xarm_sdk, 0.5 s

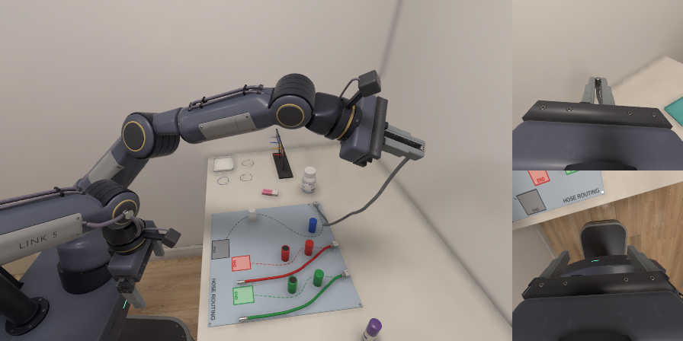R 306 39 181, 0 0 -100, 0 -100 0, 110. L 815 130 450, 93 -9 -36, -26 -85 -46, 10. Camera 576 -258 713, -7 78 -62, 100 5 -4
right.set_servo_cartesian([306.4, 39.2, 181.4, 179.9, 0.1, 0.0])
right.set_gripper_position(850)
left.set_servo_cartesian([814.8, 129.8, 449.7, -128.2, -54.3, -62.7])
left.set_gripper_position(74)

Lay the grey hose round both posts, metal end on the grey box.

right.set_servo_cartesian([306.3, 39.2, 181.4, 180.0, 0.1, 0.0])
left.set_servo_cartesian([827.5, 112.3, 401.9, -128.0, -50.0, -65.6])
left.set_gripper_position(0)
